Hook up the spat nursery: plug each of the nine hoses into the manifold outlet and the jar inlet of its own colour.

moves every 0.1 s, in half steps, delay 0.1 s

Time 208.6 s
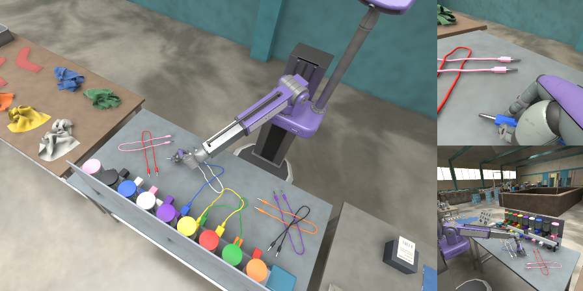C556 R449825442443582498505507600000t516541622i517565623m506536584r492530574l483531565e500775427

R502496502500500498500i500490498m500498496r500499496l501499496
R502498502t501512495i500491498m500499496r500499496l500499496
Rm500499496r500499496
Rt502512495m501499496r500499496l500501498
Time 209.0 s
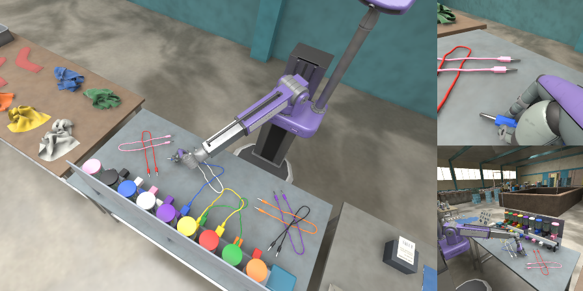C556 R449824442444583498505507600000t516540622i516565623m506534580r492529569l484530559e499775428

Rm501499496r500500496
R500494500t502517493i502486497m500499496r500500496l500501499
R500486500t502518492i502485496m500499496
R500470500500498500500m500499496r500500497
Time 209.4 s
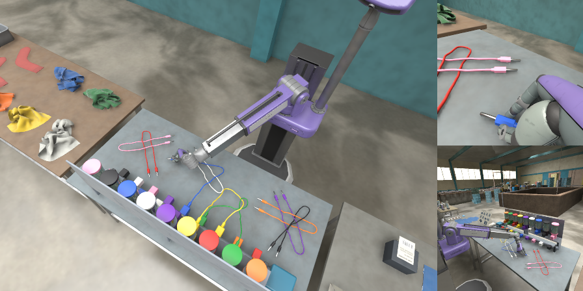C556 R449824441444583498505507600000t516540622i515564623m507533575r492529566l483531557e499775427

R500450500500494500500i502484496m500499496
R499430494500486500500
R495412484502476498500
R492400471502462498500
